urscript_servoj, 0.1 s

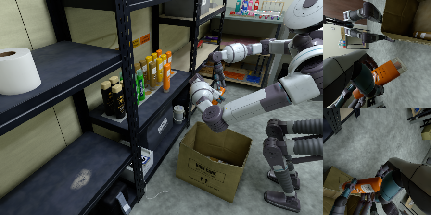R joints 99 61 -70 107 95 -100 133, 598 -262 558, -38 68 -63, -26 -73 -63, 48, tips 21 24 153, 30 92 154, 6 92 155. L joints 93 13 -69 83 103 -88 -149, 614 -203 500, -9 -72 -69, 97 -22 9, 56, tips 22 -20 153, 30 -96 154, 7 -97 154. Torso joints 165. Base. Camera 350 1212 1339, 38 -74 -55, -89 -46 0
servoj([1.7243, 1.0588, -1.2289, 1.8730, 1.6648, -1.7535, 2.3142]) # right
rq_move(152) # right
set_thumb([0.021, 0.024, 0.153]) # right
set_index([0.030, 0.092, 0.154]) # right
set_middle([0.006, 0.092, 0.155]) # right
servoj([1.6177, 0.2350, -1.2020, 1.4500, 1.8010, -1.5396, -2.5991]) # left
rq_move(134) # left
set_thumb([0.022, -0.020, 0.153]) # left
set_index([0.030, -0.096, 0.154]) # left
set_middle([0.007, -0.097, 0.154]) # left
set_torso([0.165])
set_base([0.000, 0.000, 0.0000])

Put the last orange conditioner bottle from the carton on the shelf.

servoj([1.7224, 1.0574, -1.2295, 1.8739, 1.6623, -1.7506, 2.3174]) # right
rq_move(175) # right
set_thumb([0.022, 0.036, 0.151]) # right
set_index([0.030, 0.086, 0.153]) # right
set_middle([0.006, 0.089, 0.154]) # right
servoj([1.6180, 0.2359, -1.2014, 1.4519, 1.8017, -1.5398, -2.5984]) # left
rq_move(166) # left
set_thumb([0.023, -0.056, 0.145]) # left
set_index([0.030, -0.072, 0.149]) # left
set_middle([0.006, -0.084, 0.151]) # left
set_base([0.000, 0.000, -0.0001])
